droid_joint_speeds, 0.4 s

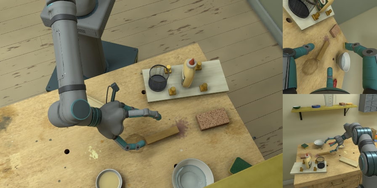R joints 66 17 47 46 57 76 -46, 454 -508 126, 77 28 -57, 58 -69 44, 113, tips 0 -67 179, 57 33 179, -58 33 179. Camera 492 -785 1003, -8 40 -91, 97 25 2

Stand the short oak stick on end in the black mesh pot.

[0.01, 0.35, -0.12, -0.26, -0.02, 0.06, -0.03, 0.39, 0.000, 0.000, 0.000, 0.000, 0.000, 0.000, 0.000, 0.000, 0.000]
